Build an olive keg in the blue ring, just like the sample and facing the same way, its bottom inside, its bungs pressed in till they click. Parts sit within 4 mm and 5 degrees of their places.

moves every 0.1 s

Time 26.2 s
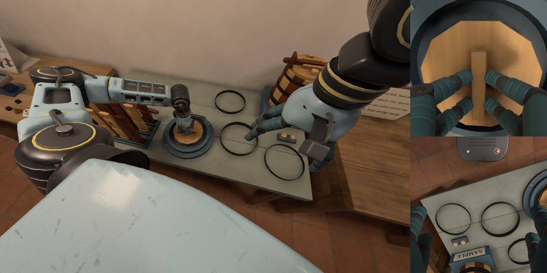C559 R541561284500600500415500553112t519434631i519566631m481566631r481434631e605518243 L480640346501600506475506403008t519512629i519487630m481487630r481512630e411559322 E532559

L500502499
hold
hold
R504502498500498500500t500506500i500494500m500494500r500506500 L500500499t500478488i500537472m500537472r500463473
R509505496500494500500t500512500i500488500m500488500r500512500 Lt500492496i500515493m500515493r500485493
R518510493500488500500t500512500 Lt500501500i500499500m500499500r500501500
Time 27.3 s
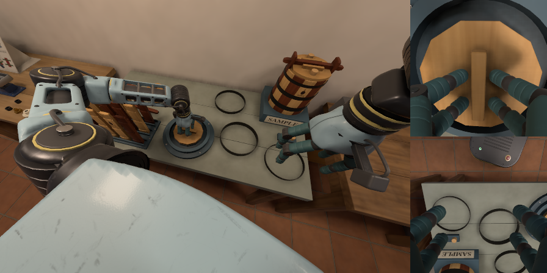C559 R557570279499600500402499520071t519457631i519545632m481545632r481455632e615529231 L480641346501600506475506403025t519521630i519479630m481479630r481521630e410559322 E532559

R561532478500460499500t500511500i500489500m500489500r500511500e523533444 L500475499
R561533478500460499500t500512500i500489500m500489500r500511500e518531441 L500464499
R561533479500460499500t500507500i500489500m500489500r500511500 L500452499
R562533479500460499500t500506499i500495499m500495499r500506499 L500443499
R562533479500460499500i500494499m500494499r500506499 L500437499
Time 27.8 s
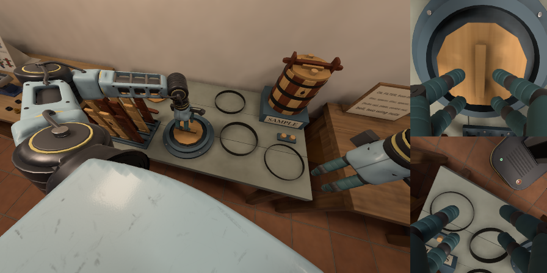C559 R580582272499600500405499468043t519471631i519530632m481530632r481470632e622541209 L480627346501600506475506403029t519523631i519477631m481477631r481523631e408555320 E532559

R562532479500460499500t500504499i500494499m500494499r500506499 L500433500
R559531479500461499500t500512497i500482495m500482495r500518495 L500432499
R557529480500464499500t500504500i500493499m500493499r500507499 L500431499
R555521477500474499500t500498501i500502501m500502501r500498501 L500434499
R552512474 L499439499
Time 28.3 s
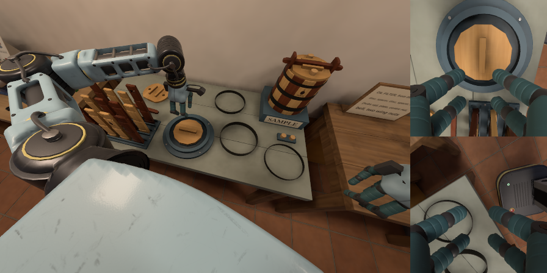C559 R603594264499600500432499427025t519478630i519520629m481520629r481480629e620547190 L480601346501600506475506403029t519523631i519477631m481477631r481523631e406550319 E532559

R543505475 L499451499
R532501480 L499464499
R518500488500499499500 L499479499
R509500494
hold
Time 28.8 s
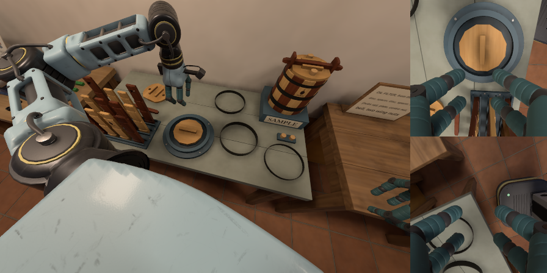C559 R615596258499600500436499423035t519474631i519526631m481526631r481474631e617547182 L479588346501600506475506403029t519523631i519477631m481477631r481523631e407548321 E532559

hold
hold
R499499499
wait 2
R498499500 L499500500
R498499501
L499500500
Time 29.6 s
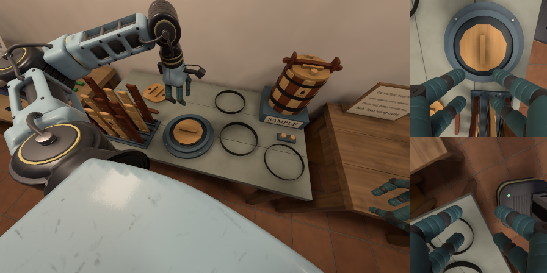C559 R615596257500600500436500423035t519474631i519526631m481526631r481474631e617547181 L479587346501600506475506403029t519523631i519477631m481477631r481523631e407548321 E532559

hold
hold
hold
B501501503
B502503513
B505507527
